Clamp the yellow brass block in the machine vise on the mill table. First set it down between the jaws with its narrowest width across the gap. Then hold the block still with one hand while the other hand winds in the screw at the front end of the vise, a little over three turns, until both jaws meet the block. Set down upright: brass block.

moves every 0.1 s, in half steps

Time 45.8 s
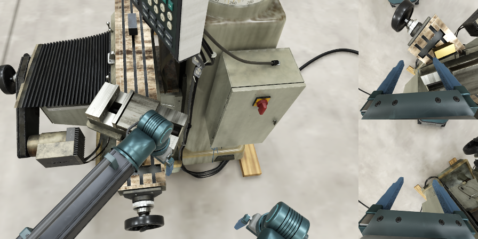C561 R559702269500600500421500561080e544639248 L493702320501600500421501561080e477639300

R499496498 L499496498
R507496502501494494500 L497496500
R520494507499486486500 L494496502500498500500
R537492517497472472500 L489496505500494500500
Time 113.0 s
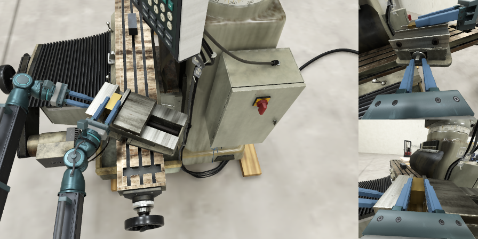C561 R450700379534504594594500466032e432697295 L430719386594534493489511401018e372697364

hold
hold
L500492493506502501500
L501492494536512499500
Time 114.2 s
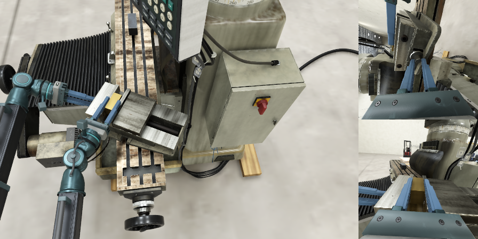C561 R450700379534504594594500466032e432697295 L430718387594532493467590470020e372697365

L502496486504504502500
hold
L500494497497500502500
L498494497466488505500
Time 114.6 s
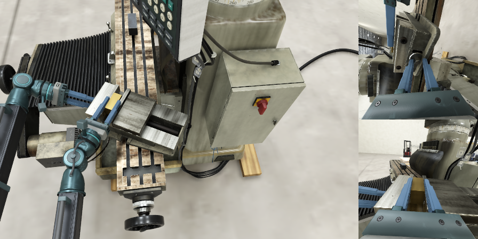C561 R450700379534504594594500466032e432697295 L430719386594533493466588466023e372697364

L495494496429474507500
L495494496411468507500
L496496495408466510500
L501496494407466508500
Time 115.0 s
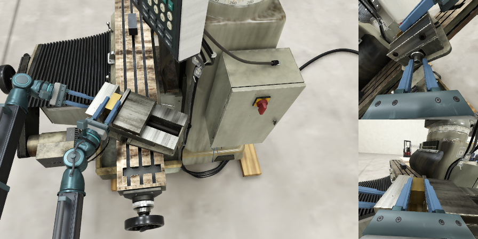C561 R450700379534504594594500466032e432697295 L430719386594533493478544413023e372697364

L502496493411468507476
L504496495443480507500
L502494496480492502500
hold
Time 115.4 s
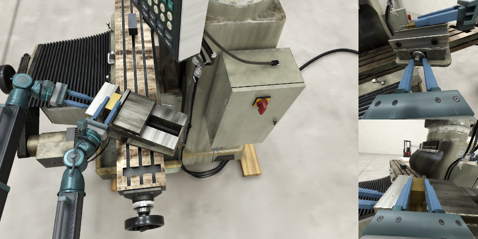C561 R450700379534504594594500466032e432697295 L430719386594534493489511401022e372697364

hold
hold
L501492492504502499500
L501492494535514497500
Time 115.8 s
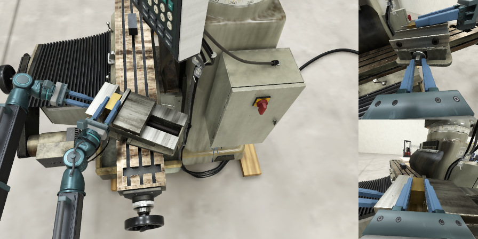C561 R450700379534504594594500466032e432697295 L430719387594534493487516402018e372697364

L501492494572528494500
L502492493591534493500
L503490490596534492500
L503492490596536492500
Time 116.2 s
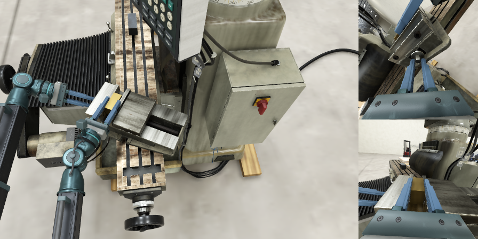C561 R450700379535504594594500465032e432697295 L430719387594533494471572438017e372697365

L502492489591536493500
L502494489560526498500
L502494486524512500500
L502496486
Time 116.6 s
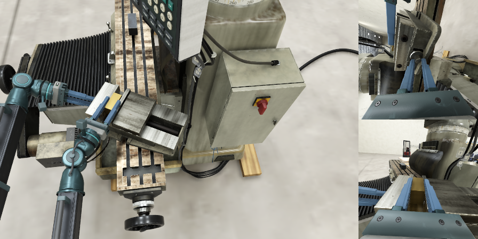C561 R450700379535504594594500465032e432697295 L430718388594532495468590470017e372697364

hold
L501490494500500500500
hold
hold
hold
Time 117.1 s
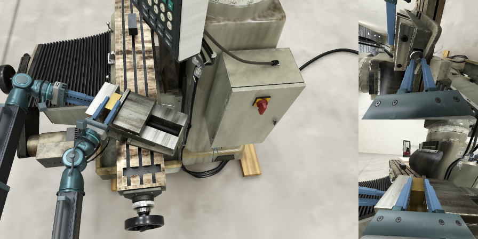C561 R450700379535504594594500465032e432697295 L430718388595532495468590469017e372697364

L502492496500500500500
hold
hold
hold
R507492493
L502492496500500500510
L502492496500500500506
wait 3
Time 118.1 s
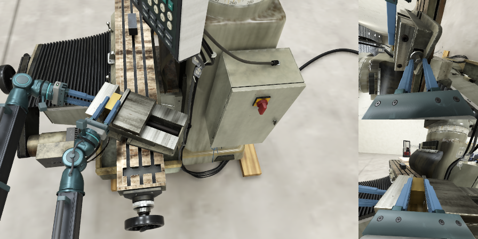C561 R450700379535504594594500465032e432697295 L430718388595532495468590469023e372697364

L499492496
L499496491482498503500
L496498488446486507500
L496496488417472508500
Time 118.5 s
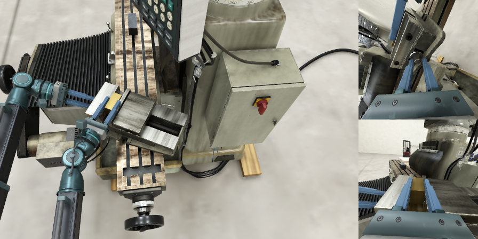C561 R450700379535504594594500465032e432697295 L430719387594533493469576444024e372697365

L497494492407466508500
L498494494407466508500
L502494493410466509500
L505494494430474506476
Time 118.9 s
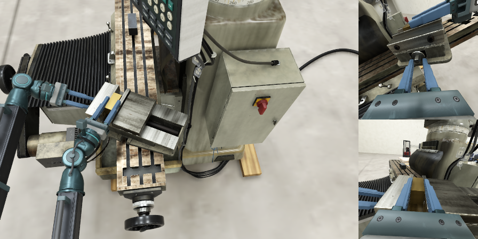C561 R450700379535504594594500465032e432697295 L430719386594534493486520403023e372697364

L504494495468488504500
L502492496491498501500
hold
hold
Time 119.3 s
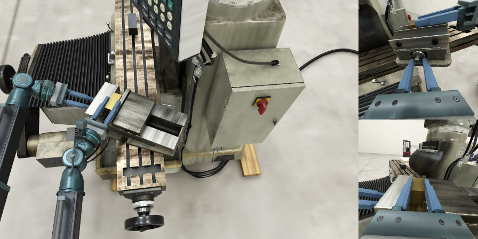C561 R450700379535504594594500465032e432697295 L430719386594534492488511401023e372697364

L499492496
hold
L500492493
L500492493510502500500
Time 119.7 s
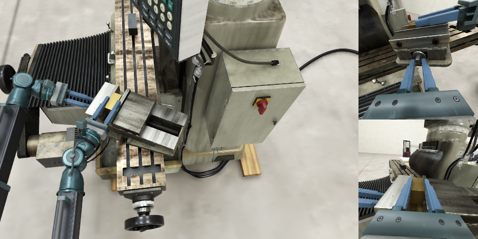C561 R450700379535504594594500465032e432697295 L430719386594534492488512401018e372697365

L500492493523508498500
L500492493530510498500
L500492493532510496500
L501492492530510498500
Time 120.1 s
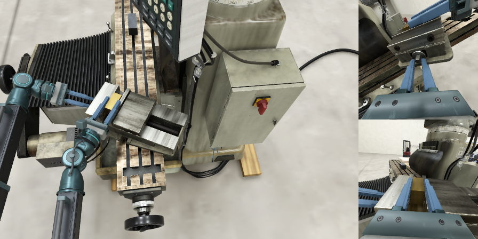C561 R450700379535504594594500465032e431697295 L430719387594534493481533407017e372697365

L501492492530512498500
L501492492530512498500
L503492490530512498500
L502492489524508500500
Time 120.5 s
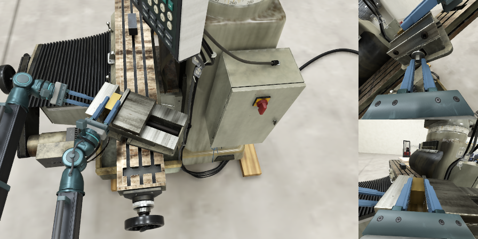C561 R450700380535504594594500465032e432697295 L430719387594533493476550417017e372697365

L502492489514504499500
hold
hold
R501492494500500500500 L501490494500500500500
hold
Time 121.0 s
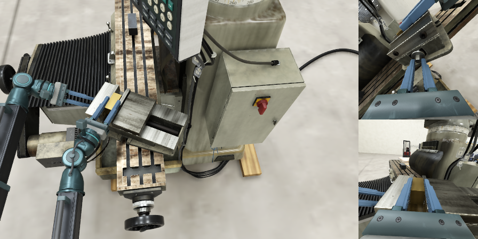C561 R450700380535504594594500465032e431697295 L430719387594534493475552418016e372697365

hold
hold
L499492496500500500500
hold
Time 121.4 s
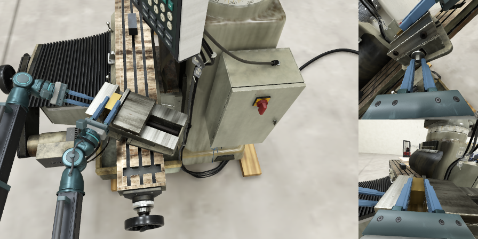C561 R450700380535504594594500465032e431697295 L430719387594534492475551418016e372697365

hold
hold
R499492496500500500524 L499492496503500500510
hold
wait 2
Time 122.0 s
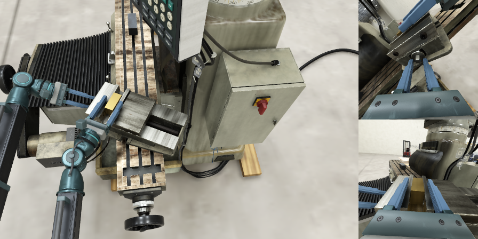C561 R450700379535504594594500465056e431697295 L430719387594534492475552418026e372697366

hold
L502494499
R500496497
R502496489 L498494494
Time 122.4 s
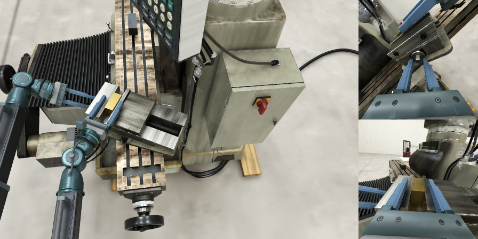C561 R450700379535504594594500465056e431697295 L430719387594534493475552418026e372697365

R501494477500498500500 L492494489504502499500
R493494460 L482494489
R486494446 L471494491
R479494436 L461494494
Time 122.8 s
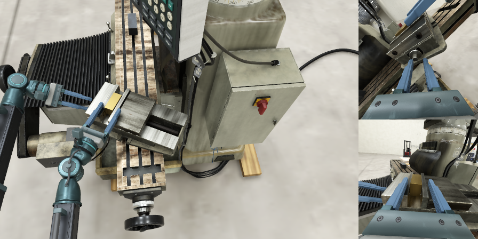C561 R448700370534504594594500466056e430697288 L425719386594534493474554420026e368697364

R476494433 L459494495
R475494432 L459496495
R477496430 L461496494
R479496436 L464494494
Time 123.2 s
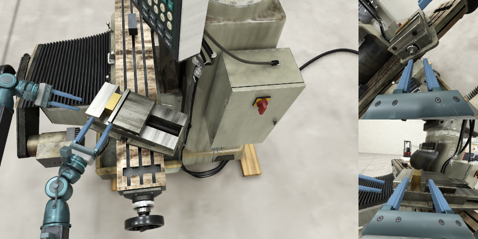C561 R442700356534504594594500466056e426697273 L416719385594534493474554420026e360697364

R481494447 L468494494
R486494461 L476496495
R492496476 L488496497
R496496488 L495496496
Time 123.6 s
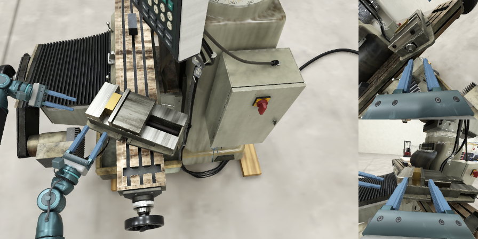C561 R440700349534504594594500466056e423697265 L412719385594534493474554420026e356697363

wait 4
L500494497
L502494496
L501494494
hold
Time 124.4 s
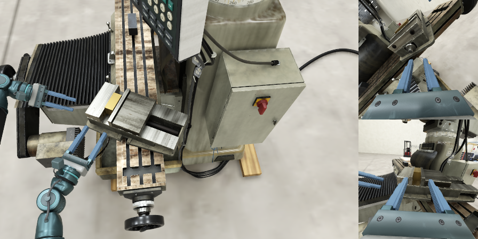C561 R440700349534504594594500466056e423697264 L412719384594534493474554420026e355697363

hold
L500494497
hold
hold
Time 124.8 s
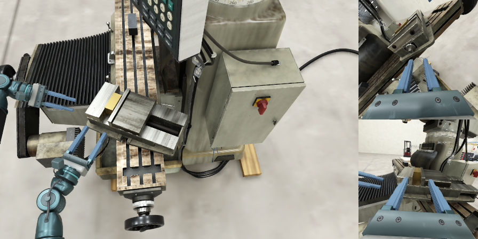C561 R440700349534504594594500466056e423697264 L411719384594534493474554420026e355697363

hold
hold
hold
hold
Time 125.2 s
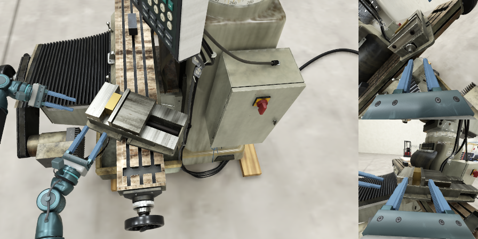C561 R440700349534504594594500466056e423697264 L411719384594534493474554420026e355697363

done
